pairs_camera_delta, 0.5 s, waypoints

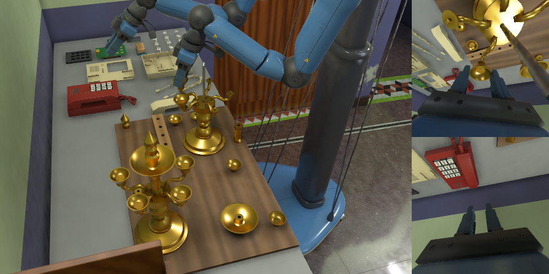R -334 -306 1380, -63 68 37, 27 64 -72, 26. L -81 -190 1282, -30 67 68, -25 63 -74, 47. Base. Camera 955, 0 -75 -66

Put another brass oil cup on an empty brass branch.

R: position x=+0 y=+0 z=+0 | L: position x=+0 y=-4 z=-4 rotation rx=+0.0 ry=+0.1 rz=-0.2 grip=+16 | base forward=+0 left=+0 turn_left=+0.0
